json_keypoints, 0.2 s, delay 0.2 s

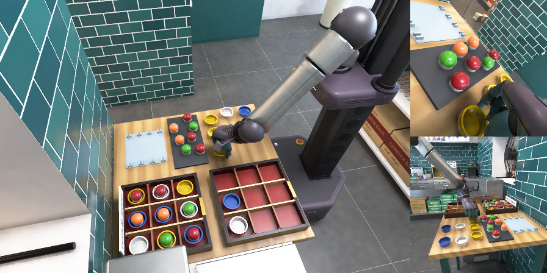R 520 218 26, 0 0 -100, 45 -89 0, 31, tips 15 15 124, 15 80 126, 6 43 74, -10 40 66, -22 39 60. Base. Camera 659 815 831, -8 -64 -77, -99 13 0
{"arm": {"points": [520.6, 217.7, 146.4, 508.8, 240.8, 26.5, 531.9, 194.8, 26.4], "thumb": [14.7, 15.0, 124.4], "index": [14.9, 79.8, 125.6], "middle": [6.3, 43.0, 73.8], "ring": [-10.1, 40.5, 65.8], "little": [-21.7, 39.3, 59.7]}, "base": [0.0, 0.0, 0.000]}

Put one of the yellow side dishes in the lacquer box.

{"arm": {"points": [520.6, 217.7, 144.8, 512.5, 233.6, 24.9, 528.3, 202.2, 24.8], "thumb": [15.9, 25.6, 123.4], "index": [16.1, 69.3, 124.7], "middle": [6.3, 43.0, 70.8], "ring": [-10.1, 40.5, 62.8], "little": [-20.7, 39.3, 56.7]}, "base": [0.1, 0.0, 0.000]}
